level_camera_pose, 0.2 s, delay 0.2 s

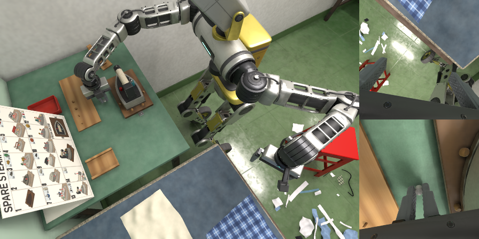R -377 833 506, 0 100 0, 88 0 47, 13. L 303 716 152, 0 100 0, -85 0 53, 110. Base. Camera 863, -1 90 43, 100 1 0
R406708377500600500588500547013 L576679288500600500415500553110 B500500500

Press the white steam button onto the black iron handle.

R410686380500600500588500547000
